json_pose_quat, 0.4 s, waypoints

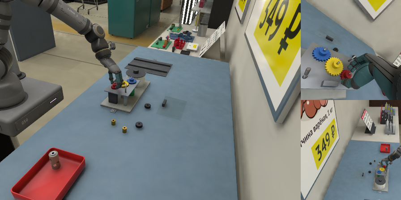R 426 214 98, 3 4 -100, 87 -50 1, 31, tips 12 17 104, 18 62 106, 3 61 105. Base. Camera 759 -486 528, -20 81 -55, 95 29 9
{"arm": {"position": [0.426, 0.214, 0.098], "rotation": [0.009, -0.865, -0.502, -0.025], "gripper": 0.031, "thumb": [0.012, 0.017, 0.104], "index": [0.018, 0.062, 0.106], "middle": [0.003, 0.061, 0.105]}, "base": [0.000, 0.000, 0.000]}

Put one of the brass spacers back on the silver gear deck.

{"arm": {"position": [0.428, 0.210, 0.129], "gripper": 0.026, "thumb": [0.013, 0.023, 0.103], "index": [0.017, 0.058, 0.105], "middle": [0.004, 0.060, 0.104]}}
